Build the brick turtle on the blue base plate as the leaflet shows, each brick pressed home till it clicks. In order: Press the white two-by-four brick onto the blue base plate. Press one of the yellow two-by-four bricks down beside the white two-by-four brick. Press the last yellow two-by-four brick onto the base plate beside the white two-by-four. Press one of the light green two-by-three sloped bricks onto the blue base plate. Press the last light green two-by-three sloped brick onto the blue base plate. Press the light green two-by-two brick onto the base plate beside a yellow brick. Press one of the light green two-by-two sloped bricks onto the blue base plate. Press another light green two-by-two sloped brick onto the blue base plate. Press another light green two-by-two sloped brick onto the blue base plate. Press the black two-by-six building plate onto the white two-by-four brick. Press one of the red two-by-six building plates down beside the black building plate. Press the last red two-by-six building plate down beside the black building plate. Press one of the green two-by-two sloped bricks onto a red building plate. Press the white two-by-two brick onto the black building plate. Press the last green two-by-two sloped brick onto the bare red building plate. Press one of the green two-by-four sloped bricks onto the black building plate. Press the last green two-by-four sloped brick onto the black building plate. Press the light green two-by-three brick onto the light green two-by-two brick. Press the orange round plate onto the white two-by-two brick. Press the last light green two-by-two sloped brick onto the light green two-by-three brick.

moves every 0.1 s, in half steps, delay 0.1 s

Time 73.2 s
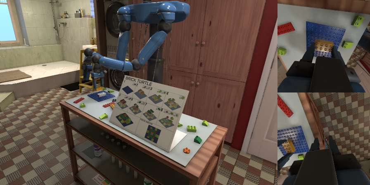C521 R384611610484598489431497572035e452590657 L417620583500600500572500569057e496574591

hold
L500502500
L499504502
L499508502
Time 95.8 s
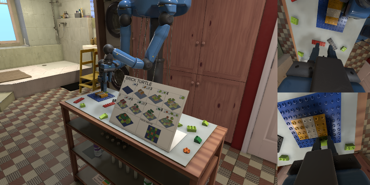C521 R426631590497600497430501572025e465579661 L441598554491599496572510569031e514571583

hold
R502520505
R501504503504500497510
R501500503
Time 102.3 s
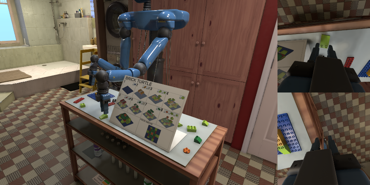C521 R392626620482598488431496572031e463606664 L446628489500600500444500583031e501572547

L500516504
L501518503
L500512500
L500508500
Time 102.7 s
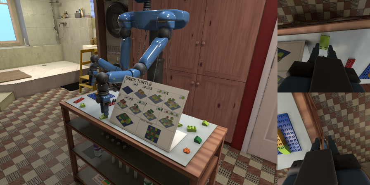C521 R392626620482598488431496572031e463606664 L446631490500600500444500583031e501573547

hold
hold
L500500500500500500483
hold
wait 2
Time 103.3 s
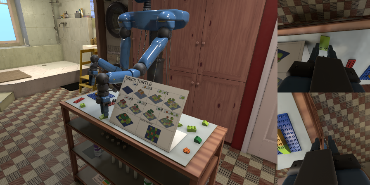C521 R392626620482598488431496572031e463606664 L446632490500600500444500583031e501573547

hold
hold
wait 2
L502494501
L501486503
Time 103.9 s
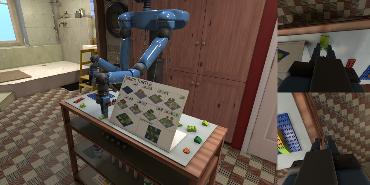C521 R392626620482598488431496572031e463606664 L446632490500600500444500583024e501573547

L496476507
L491468518
L484466537500498500500
L476466557500496500500
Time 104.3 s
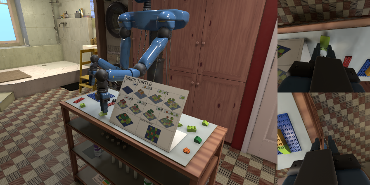C521 R392626620482598488431496572031e463606664 L444626493500600500444500583024e501574548

L467472580500494500500
L458478598500494500500
L452488615501494498500
L446494625503492499500
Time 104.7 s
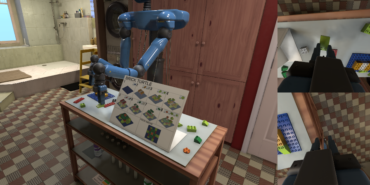C521 R392626620482598488431496572031e463606664 L438621508500600499441500581024e499579557

L446498627502492501500
L446498627500492500500
L446496627500492500500
L446498627502492501500
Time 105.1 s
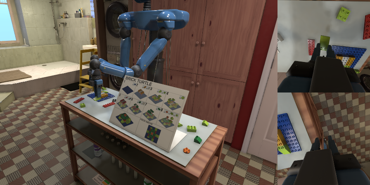C521 R392626620482598488431496572031e463606664 L424620540500600499436501577024e495582571

L449500620502494501500
L453502608502494501500
L461504588502494501500
L470508570500496500500
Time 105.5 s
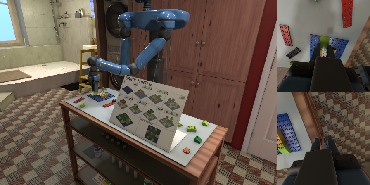C521 R392626620482598488431496572031e463606664 L413620565500600500432500573024e490581582

L481510547
L488508528
L494506513502498501500
L498504504
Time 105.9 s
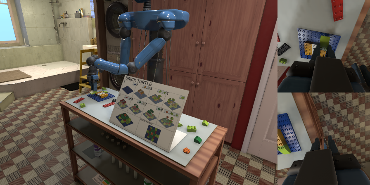C521 R392626620482598488431496572031e463606664 L409623574500600500431501572024e487579587

L501502498
hold
hold
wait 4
L500508500493502505500
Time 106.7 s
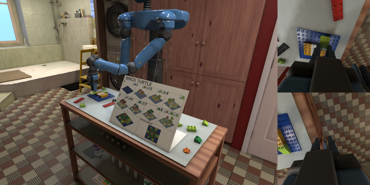C521 R392626620482598488431496572031e463606664 L409623574500600500430500572024e487579587

L497516501488502510500
L499522502491500509500
L502524501
L504518502
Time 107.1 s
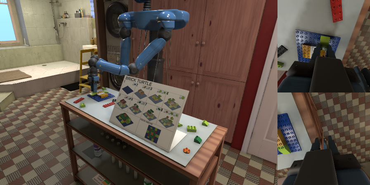C521 R392626620482598488431496572031e463606664 L409626574495600495431501572024e490582589

L504512502
L501506503
L499506502503500499500
L502516501508500493500
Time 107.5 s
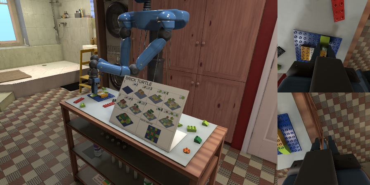C521 R392626620482598488431496572031e463606664 L409629575495600494431500572024e491583589

L503524499513500487500
L504536497510500489500
L505544498
L507544499
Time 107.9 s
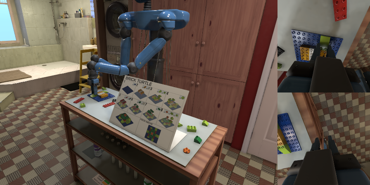C521 R393625620481597488431496572031e463605665 L409631575500600501431500572024e487580587

hold
hold
L504522500
L502506501502500496510
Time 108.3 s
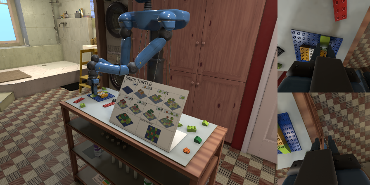C521 R393625620481597488431496572031e463605665 L409631575500600501431500572024e487579587

L502500501
hold
hold
hold
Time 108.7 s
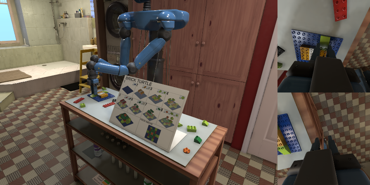C521 R392626620482598488431496572031e463606664 L409630575502600501431500572034e487580587

hold
hold
L501492498
R501500498 L506482496
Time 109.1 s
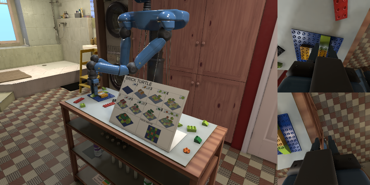C521 R392626620482598488431496572031e463606664 L410630575502600501431500572034e487580587

R503500486499508497500 L526476488
R503500468497518496500 L548476479499500502496
R504498437496534494500 L572482467497500510500
R506498411495550488500 L592490454495500515500
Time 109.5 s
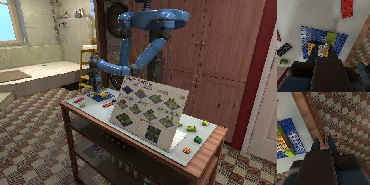C521 R392626615483598489438498578031e461605663 L417625572500600501431499572034e492584586

R507498387494564486500 L609496447495500515500
R509498370494572486500 L615498444494500513500
R511498362494578486500 L608500449493500510500
R509498361496578487500 L593502457493500510500
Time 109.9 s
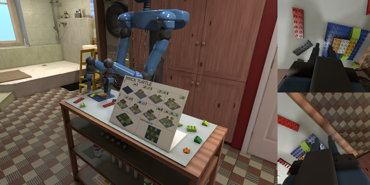C521 R394626589488599492483506598031e451602650 L441624560488599496431495572030e514597586

R508498363496578487500 L567502469495500506500
R508498363496580489500 L541500480496500503500
R508498363498580490500 L521500490
R508498363498578490500
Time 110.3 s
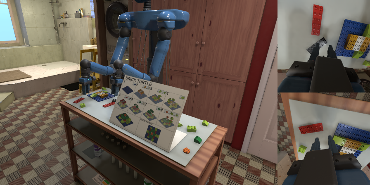C521 R396625559493600497543506590031e442592628 L454624554484598493432494573030e528602587

R507500378498570490500
R505502395499560493500
R503504423500546496500
R503508450499530497500
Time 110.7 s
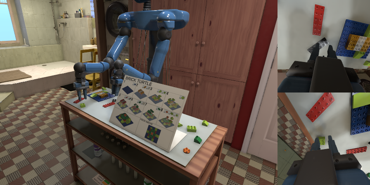C521 R398626533499600500581501559031e436573607 L454624554484598493431494573030e528603588

R500510473498516499500
R498508490498506499500
hold
R499502502
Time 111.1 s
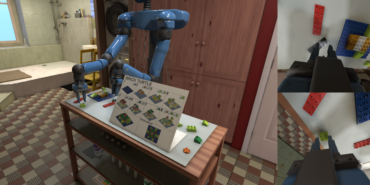C521 R398628529500600500587500550031e434564600 L454624554484598493431494573030e528603588

L500500500
hold
hold
R502504501
R503510499
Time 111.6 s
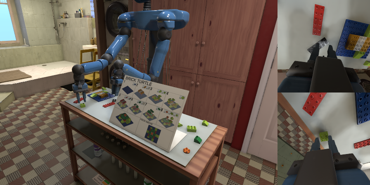C521 R398628529500600499587500550031e434565600 L454624554484598493431494573030e528603588

R503516499
R503516499
R503514499
R500508500
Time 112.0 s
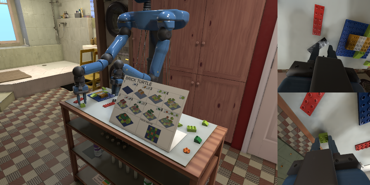C521 R399632528500600500587500550031e434564600 L454624554484598493431494573030e528603588

R500502500
R500500500
R500500500500498500483
hold
R500500500500500500500
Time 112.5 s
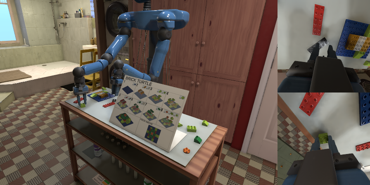C521 R398632528500600499587500550031e434564600 L454624554484598493431494573030e528603588

hold
hold
hold
hold
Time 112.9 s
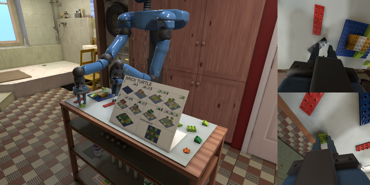C521 R398632528500600500586500550025e434564600 L454624554484598493431494573030e528603587

hold
R500494500
R500488500
R502478505
R503470513
R506466528500496500500
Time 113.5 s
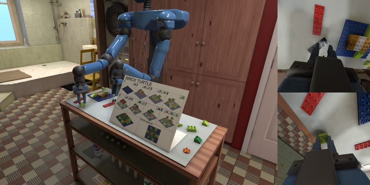C521 R399630529500600499586500550025e435565600 L454624554484598493431494573030e528603588

R509466545500494500500
R513472563496494503500
R515478577494492504500
R517486591490490506500
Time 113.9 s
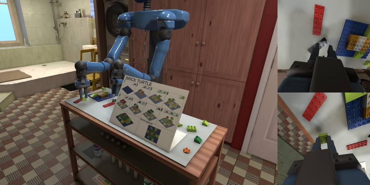C521 R400622538499600497584503554025e438577609 L454624554484598493431494573030e528603587

R518494598486488511500
R521498606485488513500
R522498614487488512500
R521498611490488511500
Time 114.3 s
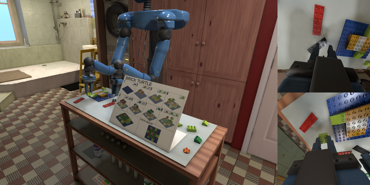C521 R404620559492599487579515560025e446594630 L454624554484598493431494573030e528603587

R519498601493488510500
R516498584496490509500
R513498567496494509500
R508500547496496507500
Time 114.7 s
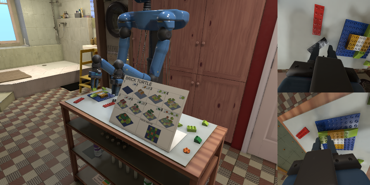C521 R409619581486597479572525565025e456603650 L454624554484598493431494573030e528603587

R505500530498496504500
R502500514
hold
hold
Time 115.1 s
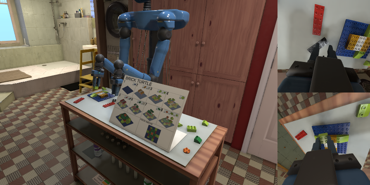C521 R410619588483596477569528566025e460605657 L454624554484598493431494573030e528603587

R500500500
hold
R502494501 L500494500
R500482500e502482501 L500482500e502482501
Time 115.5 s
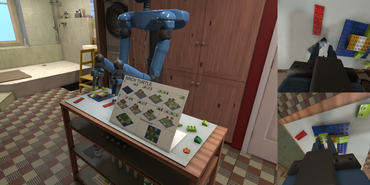C521 R410619588483596477569528566025e460605656 L454624554484598493431494573030e528603587

R500466500e501464503 L500466500e502464501
R500454500e500456500 L500454500e500456500
R502446501e497458496 L502446501e496458498
R500450500e497458496 L500450500e498458499
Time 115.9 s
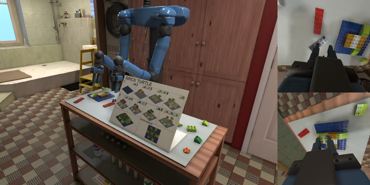C521 R410611588483596477569528566025e460598656 L454616554484598493431494573030e528596587

R500458500e500458500 L500458500e500458500
R500460500e502458501 L500460500e502458501
R500460500e502458501 L500458500e502458501
R500458500e502458501 L500458500e500458500
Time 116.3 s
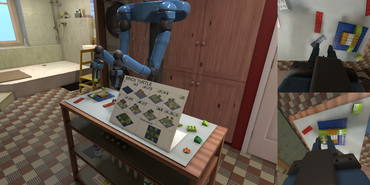C521 R410602588483596477569528566025e460589656 L454607554484598493431494573030e528587587

R501458503e502460501 L500460500e502460501
R501468503e504462504 L500468500e505462503
R500484500e505472507 L502482501e507472504
hold
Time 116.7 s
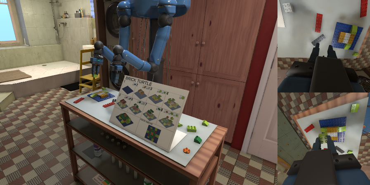C521 R410594588483596477569528566025e460580656 L454599554484598493431494573030e528578587

hold
hold
hold
L501498498
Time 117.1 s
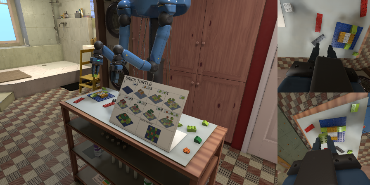C521 R410593588483596477569528566025e460578657 L454598554484598493431494573030e528576588

R502504501 L511502492
R502512501503500499500 L522506482
R502528501507500495500 L545510464499502497500
R503540499510500494500 L565516445500504496500
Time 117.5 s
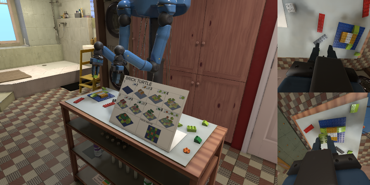C521 R410595588484596478570527567025e461578657 L457599551484598493432494573030e530577588

R504556500513500491500 L582520429502506496500
R504570500515500487500 L593522421502506496500
R504574502515500487500 L596524420500506496500
R505572503516500490500 L596524420499506493500
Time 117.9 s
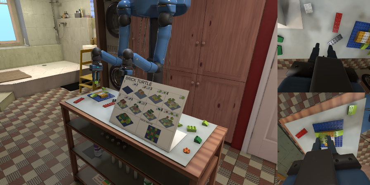C521 R411607588491599487571515569025e460578656 L473603537486599495434495575030e537578587

R504560502513500491500 L596524420501506494500
R502546501511500492500 L597524419501506494500
R502530501507500495500 L597524419501506494500
R502518501504500497500 L597524419500504496500
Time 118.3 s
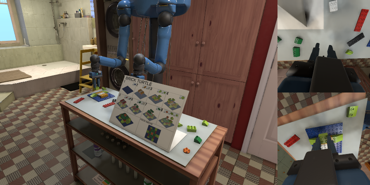C521 R411622589499600498572502570025e458578653 L497609518490599496438497579030e542578585

L597524419498504495500
L598524419499506493500
R500500500 L597524419501506494500
L595522418501506494500
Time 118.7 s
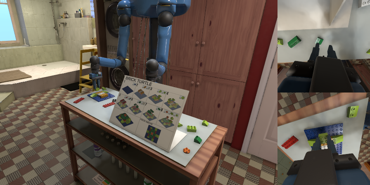C521 R412623589500600499572501570025e458578653 L518615500493600497441498581030e544577577

L595522418501506494500
L597524419501506494500
L597524417500506496500
L594522419500506496500
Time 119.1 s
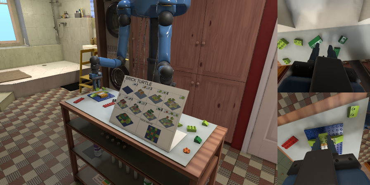C521 R412623588500600499572501570025e458578653 L537620484496600499445499583030e547573564

L585522428501506494500
L571522439
L548520457499502497500
L529516474499502497500
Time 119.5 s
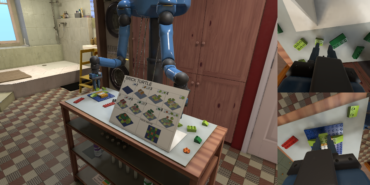C521 R412623588499600499572501570025e458578653 L557626468499600501448499585030e552565549

L511510487
L502506496
hold
hold
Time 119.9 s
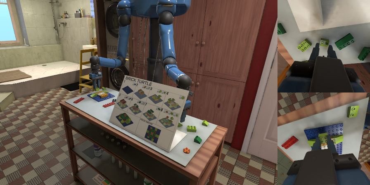C521 R412623588500600499572501570025e458578653 L559628466500600500449500586030e554563545

hold
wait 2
R502508501
R502516501
R502524501
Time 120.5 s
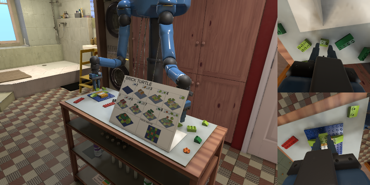C521 R412624588500600499572501570025e458578653 L559628465500600500449500586030e554563545

R503526499
R503518499
R501510498
R501506498
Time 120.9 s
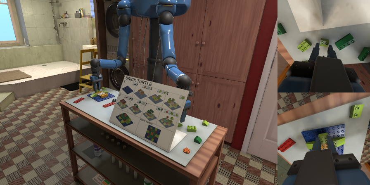C521 R412629588500600499572501570025e458578654 L559628465500600500449500586030e554563545

R500506500
R501512503
R501522503
R500528504
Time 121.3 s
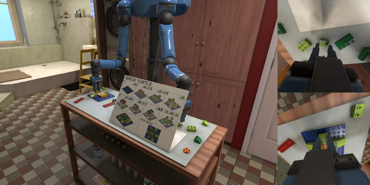C521 R412630588499600499572501570025e458578654 L559628466500600500449500586030e554563545

R502532505
R501534507
hold
hold
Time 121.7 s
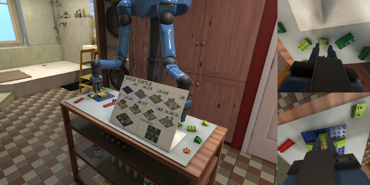C521 R412631588499600499572502570025e458578654 L560628466500600500449500586030e554562545

R501518503 L493504496
R502504501 L492510498
R502500501 L492514498
L496516500
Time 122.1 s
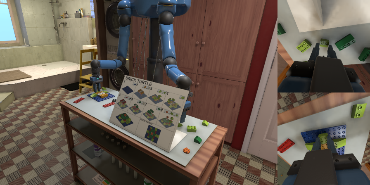C521 R412631588499600499572501569025e459578654 L559629465500600500449500586030e554563545

L500512500
L502506501
hold
hold
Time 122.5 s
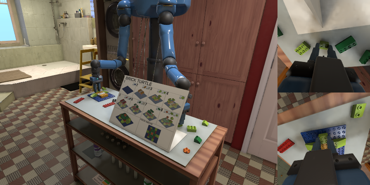C521 R412631588499600499572501569025e459578654 L558632465500600500449500586030e553562544

R500500500501500498510 L500500500500500500483
hold
hold
hold
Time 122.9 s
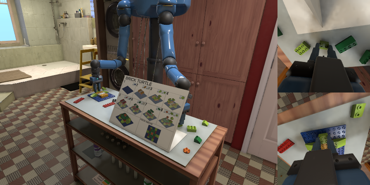C521 R412631588500600500572500569025e458578654 L558632465500600500449500586028e554562544

hold
hold
hold
hold
R499492502 L500494500
